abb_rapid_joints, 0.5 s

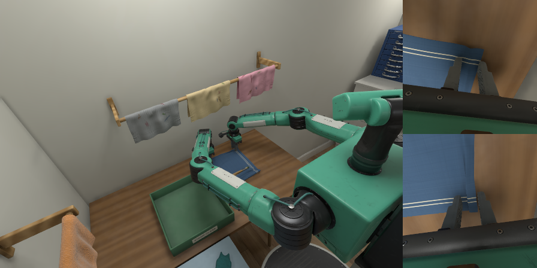R joints 82 5 -100 45 92 -77 -48, 758 -39 804, 0 0 -100, 100 -2 0, 26. L joints 82 16 -98 49 91 -76 -58, 774 159 797, 0 0 -100, 100 -3 0, 27. Torso joints 593. Base. Camera -103 559 1730, 74 -32 -60, -48 -87 -13
T_ROB_R: MoveAbsJ [82.4,4.6,-99.9,45.2,91.9,-76.8,-48.0], vmax, fine, tool0;
T_ROB_R: g_MoveTo 26.0;
T_ROB_L: MoveAbsJ [81.7,15.9,-98.1,48.5,90.8,-76.5,-58.4], vmax, fine, tool0;
T_ROB_L: g_MoveTo 26.6;
Set_torso [592.8];
Set_base [0.0,0.0,0.0];

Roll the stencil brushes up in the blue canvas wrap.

T_ROB_R: MoveAbsJ [81.7,4.4,-99.9,44.6,91.5,-76.2,-48.3], vmax, fine, tool0;
T_ROB_L: MoveAbsJ [81.3,15.7,-98.1,48.0,90.7,-76.3,-58.8], vmax, fine, tool0;
T_ROB_L: g_MoveTo 23.6;
